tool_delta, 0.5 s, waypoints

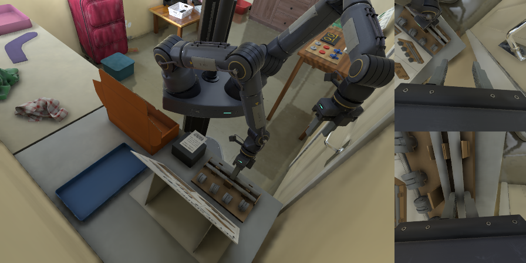R 276 828 469, -23 91 -33, 58 41 71, 15. L 443 465 436, 0 100 0, 100 0 9, 46. Base. Camera 868, 10 76 64, 99 -13 0

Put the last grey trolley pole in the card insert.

R500501503500503499515 L500500500 B500500500
